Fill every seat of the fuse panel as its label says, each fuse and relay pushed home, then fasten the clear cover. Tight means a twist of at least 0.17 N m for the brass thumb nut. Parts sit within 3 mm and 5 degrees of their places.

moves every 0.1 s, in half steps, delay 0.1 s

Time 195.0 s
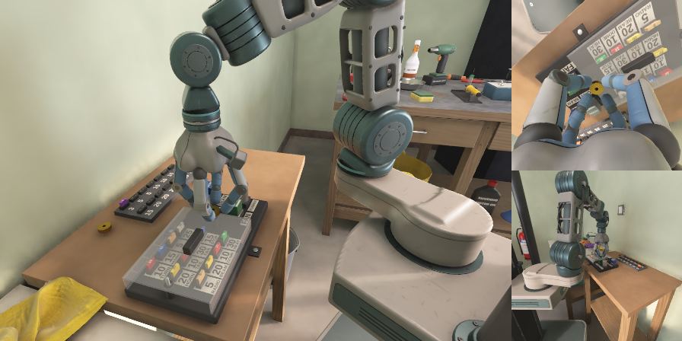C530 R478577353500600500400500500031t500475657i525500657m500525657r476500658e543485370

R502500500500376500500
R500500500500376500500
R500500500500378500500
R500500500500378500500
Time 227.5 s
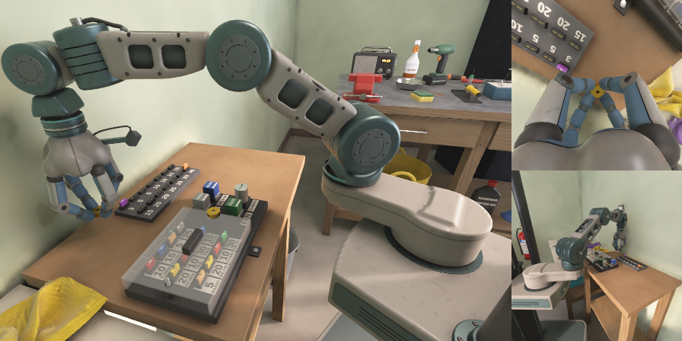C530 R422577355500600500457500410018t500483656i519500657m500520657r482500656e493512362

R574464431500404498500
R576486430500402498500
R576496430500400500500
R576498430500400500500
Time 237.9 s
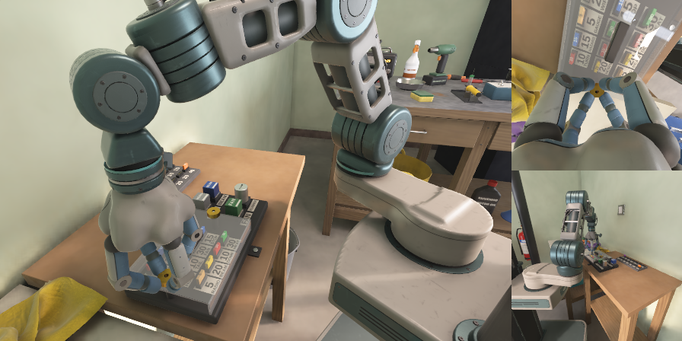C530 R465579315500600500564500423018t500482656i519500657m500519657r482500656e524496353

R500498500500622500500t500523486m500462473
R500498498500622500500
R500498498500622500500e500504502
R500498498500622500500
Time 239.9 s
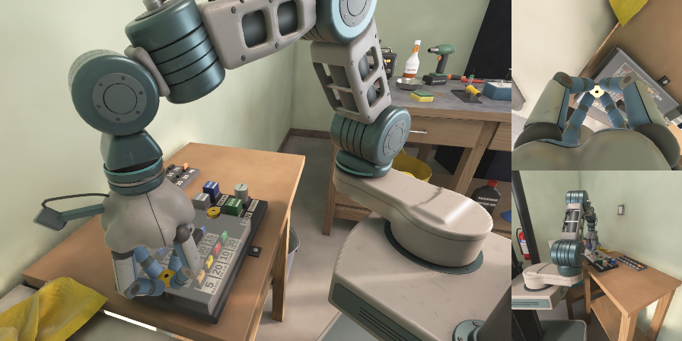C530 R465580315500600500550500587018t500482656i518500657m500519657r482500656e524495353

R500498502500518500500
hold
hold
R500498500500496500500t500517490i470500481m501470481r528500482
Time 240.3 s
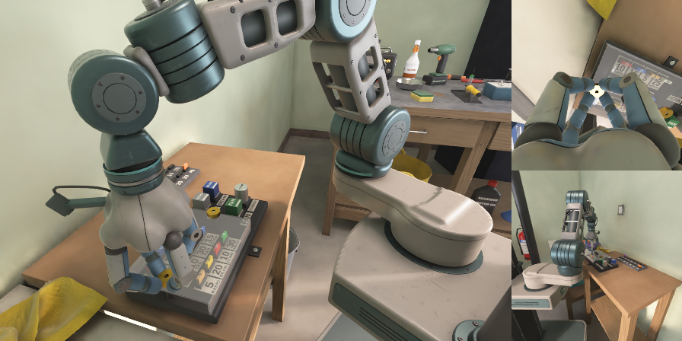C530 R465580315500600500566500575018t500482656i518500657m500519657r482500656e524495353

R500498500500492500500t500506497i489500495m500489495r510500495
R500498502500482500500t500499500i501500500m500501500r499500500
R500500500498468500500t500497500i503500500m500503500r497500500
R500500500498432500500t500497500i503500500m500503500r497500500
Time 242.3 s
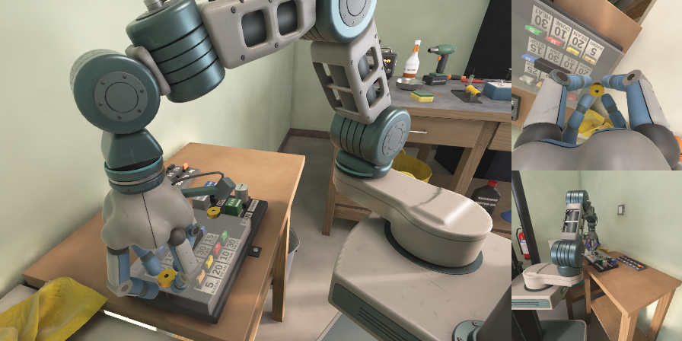C530 R465579315500600500452500412031t500475657i525500657m500525658r475500657e524495353

R502500500500378500500
R502500500500378500500e500506502
R500500500500378500500
R500500502500376500500
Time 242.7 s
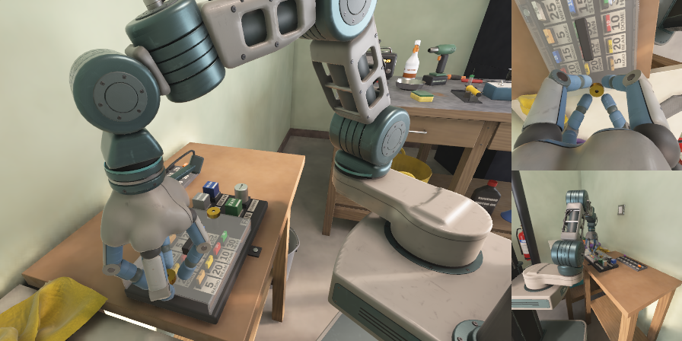C530 R465579315500600500538500408031t500475657i525500657m500525658r475500657e524496353

R500500500500376500500
R500500498500378500500
R500500500500382500500
R500498500500398500500
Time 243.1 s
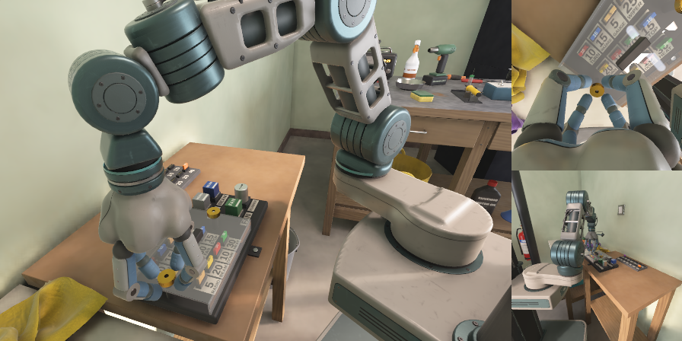C530 R465580315500600500596500471031t500475657i525500657m500525658r475500657e524496353

R500500500500420500500
R500500500500454500500
hold
hold
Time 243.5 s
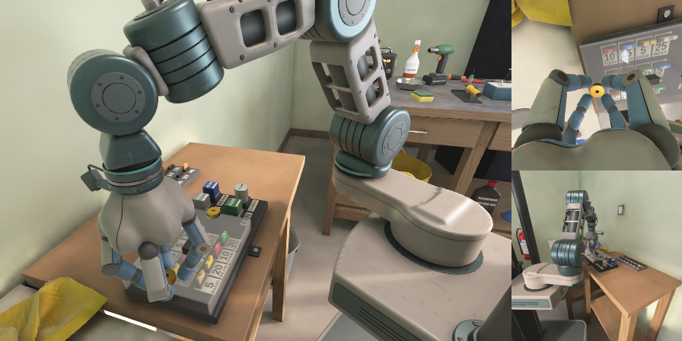C530 R465580315500600500596500528031t500475657i525500657m500525658r475500657e524495352

hold
Rt500504500i495500500m500495500r504500500
R502500502500506500500
R502500502500520500500t500504500i495500500m500495500
R500500500500540500500t500505500i495500500m500495500r504500500
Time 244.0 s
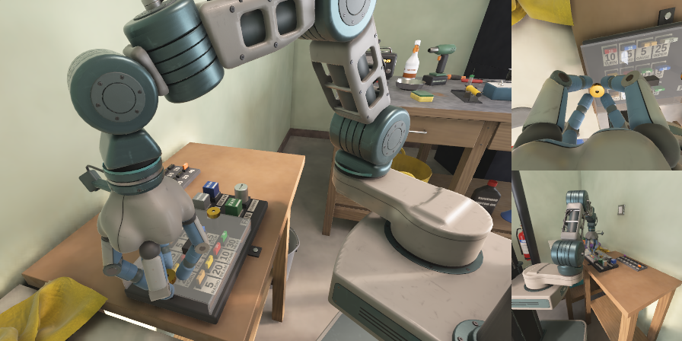C530 R465579315500600500596500528025t500478657i522500657m500522658r478500657e524495353

R500500500500574500500t500500501i499500500m500495500r504500500e500506502
R500500500500604500500t500504498i493500496m500492496r506500497
R500500500500620500500t500514492i477500487m500477486r521500488
R500500500500624500500t500524485i465500476m500465475r534500477
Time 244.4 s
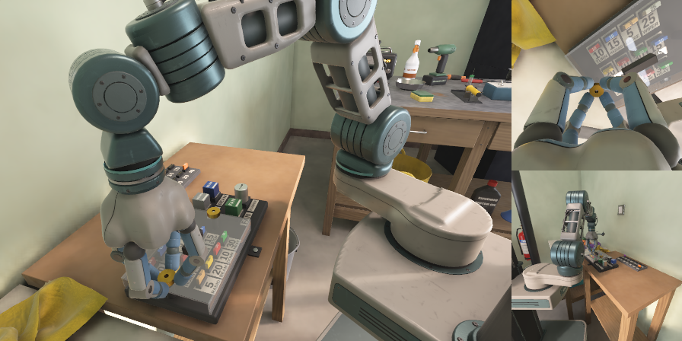C530 R466579315500600500598500479021t500479658i520500658m500520658r479500658e524496353

R500498500500622502500t500525484i462500473m500462472r537500474
R500498500500622500500
R500498500500622500500e498504500
R500498500500622500500
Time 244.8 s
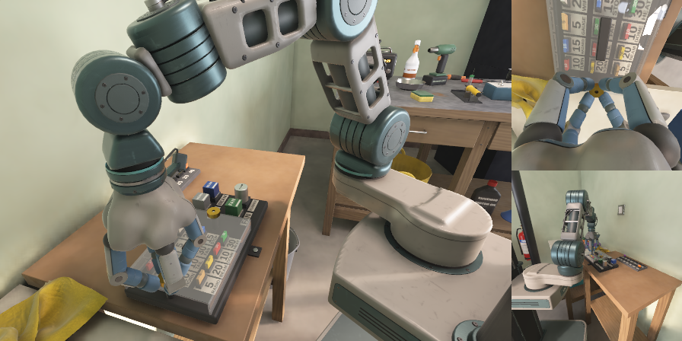C530 R466580315500600500546500411018t500482656i518500657m500518657r481500656e524495353

R500498500500624500500
R498498500500624500500
R498498500500622500500
R500498500500622500500
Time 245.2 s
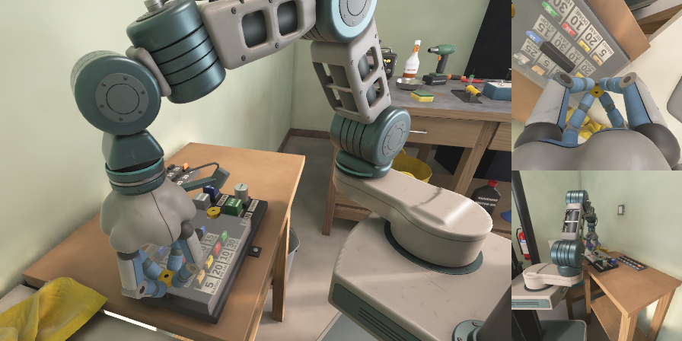C530 R466580315500600500460500408018t500482656i518500657m500518657r481500656e524495353

R500498500500622500500e500504502
R500498500500622500500
R500498500500624500500
R500498500500624500500
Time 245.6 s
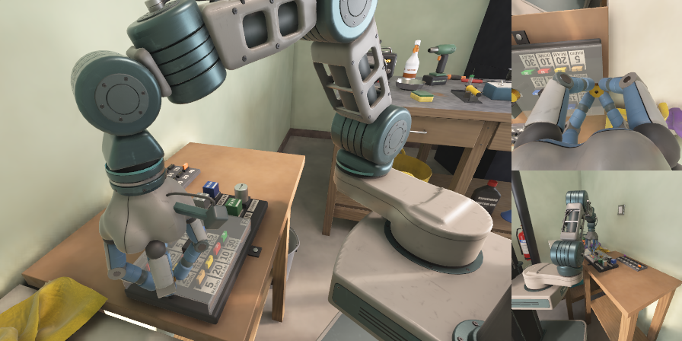C530 R466580315500600500404500472018t500482656i518500657m500518657r481500656e524496353

R500498502500622500500
R500498502500622500500
R500498502500622498500e498506502
R500498500500622500500
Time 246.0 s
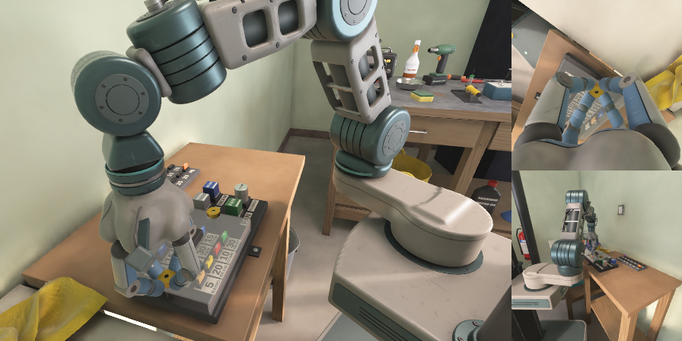C530 R465580315500600500418500557018t500482656i518500657m500518657r481500656e524495353

R500498500500622500500
R500498500500624500500
R500498500500624500500
R500498500500618500500
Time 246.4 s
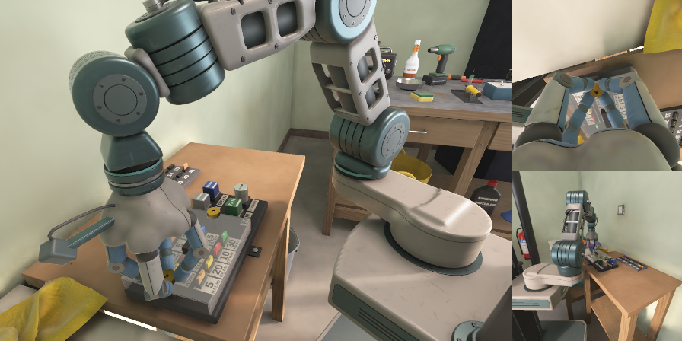C530 R465580315500600500492500600018t500482656i518500657m500518657r481500656e524496353

R500498500500602500500
R500498500500578500500e502504504
R500498500500544502500
R500498500500516502500t500523486
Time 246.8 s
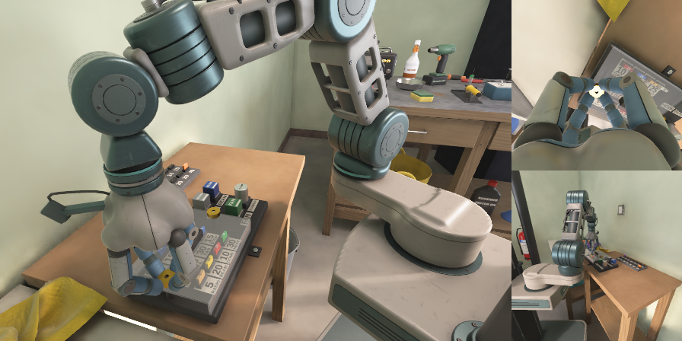C530 R465580315501600500561499579018t500482656i518500657m500518657r481500656e524496353

Rt500521487i466500476m500465475r533500477
Rt500516491i473500483m500472482r526500484
Rt500517491i471500482m500470481r528500483
Rt500509496i485500492m500484492r515500492
R500498500500496500500t500501500i499500500m500499500r501500500
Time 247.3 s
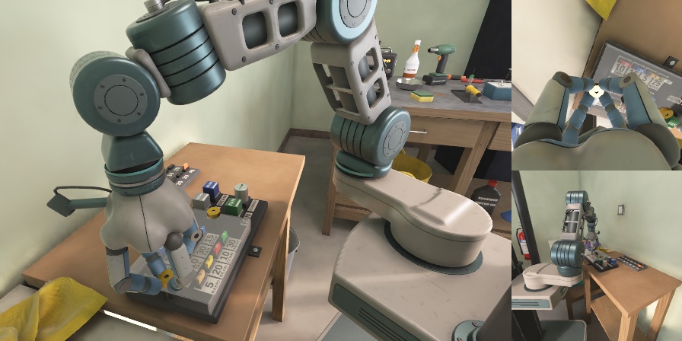C530 R465580315500600501566500575018t500481656i518500657m500518657r481500656e524496353

R500498500500488500500t500498500i502500500m500502500r498500500
R500498500500478500500t500497500i503500500m500503500r497500500
R500500500500452500500t500498499m500502499
R500500500500414500500
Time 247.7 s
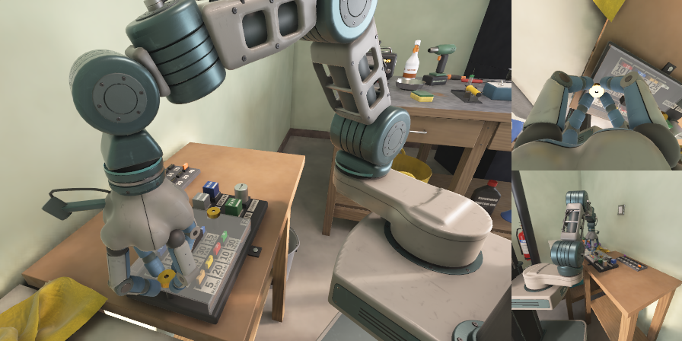C530 R465580315500600500557500582024t500478657i521500657m500522658r478500657e524496353

R502500500500388498500
R502500500500378498500i502500500m500502500
R500500500500376500500t500498501i503500500r499500500
R500500500498376500500r498500500
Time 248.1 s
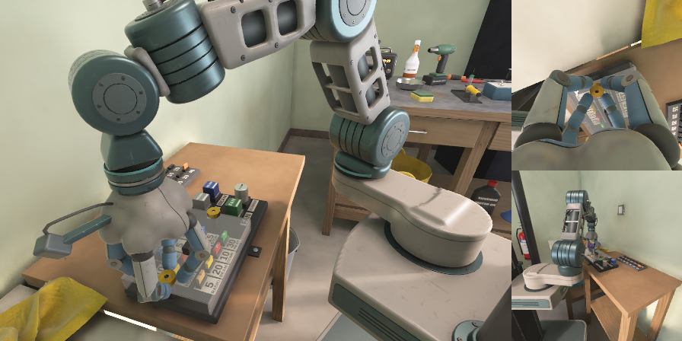C530 R465580315500600500481500598026t500478656i522500657m500523657r477500657e524495353

R500500500500378500500t500498501m500501500e500506502
R500500502500378500500m500501500
R500500502500378500500
R500500500500376500500
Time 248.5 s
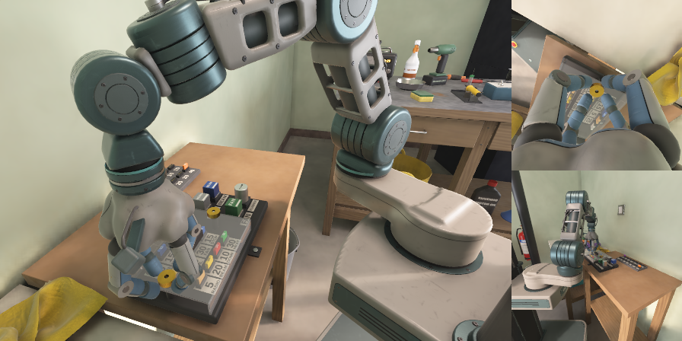C530 R466580315500600500412500547030t500476657i525500657m500524657r476500657e524496353

R500500500500376500500
R500500500500378500500
R500500500500378500500
R500500500500378500500
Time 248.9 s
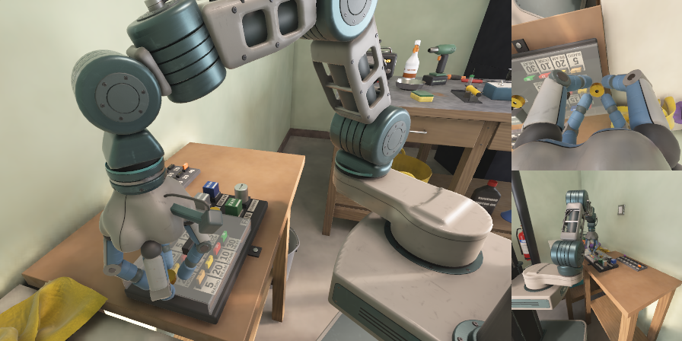C530 R465580315500600500408500461030t500476657i525500657m500525657r475500657e524495353

R500498500500376500500
R500498500502376500500e500506500
R500500500502378500500
R502500500500378500500
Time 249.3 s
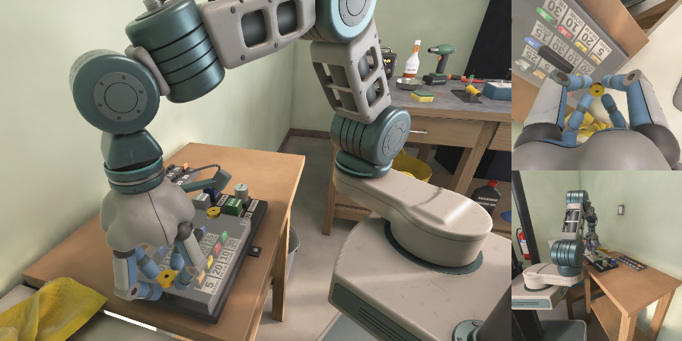C530 R465580315500600500472500404030t500476657i525500657m500525657r475500657e524495353

R500500500500376500500
R500500500500376500500
R500500500500378500500
R500500500500378500500
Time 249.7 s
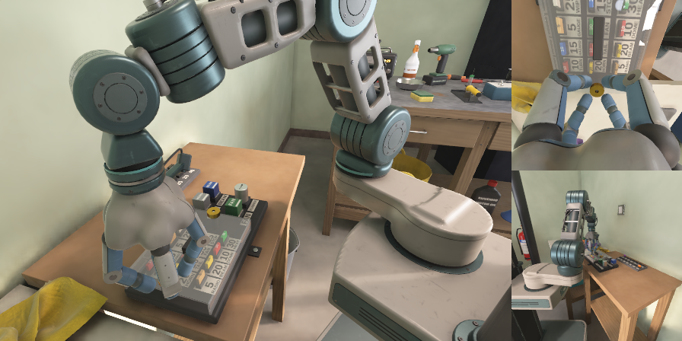C530 R465580315500600500557500418030t500476657i525500657m500525657r475500657e524495353

R500500500500378500500e500506502
R500500500500378500500
R502500500500388500500
R500500500500408500500
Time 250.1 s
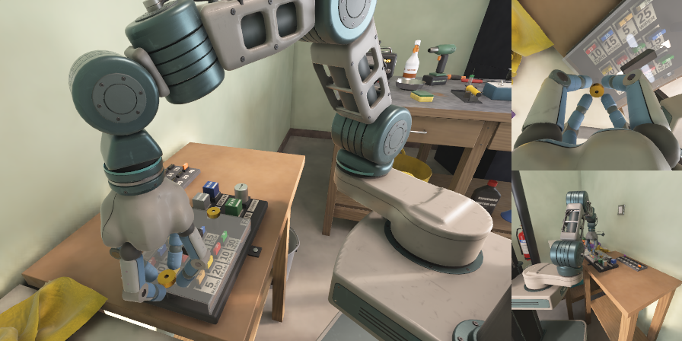C530 R465580315500600500600500491030t500476657i525500657m500525657r475500657e524496353

R500500500500438500500
R500498500500470500500
hold
R500500500
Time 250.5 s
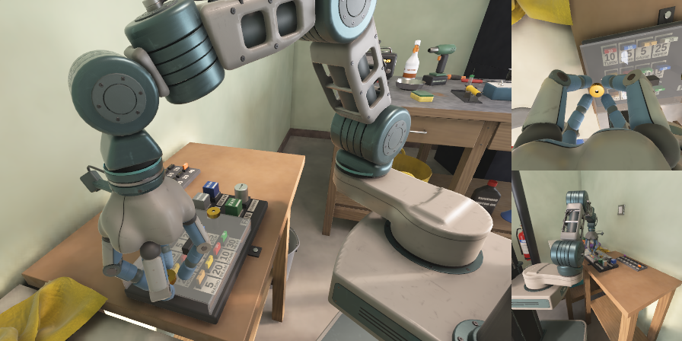C530 R465580315500600500596500529030t500476657i525500657m500525657r475500657e524496353

hold
Rt500504500i496500500m500496500r503500500
R500500500500502500500
R500500502500506500500t500504500i496500500m500496500r503500500
R500500502500520500500t500504500i496500500m500495500r503500500
